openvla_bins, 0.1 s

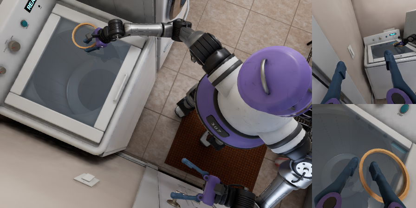R -346 -296 1141, -79 20 58, -14 -98 15, 31. L 78 244 742, -94 -31 16, 33 -93 13, 100. Camera 2039, 0 -15 -99

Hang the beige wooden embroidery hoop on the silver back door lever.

128 128 128 128 129 128 53 128 128 128 128 128 128 255
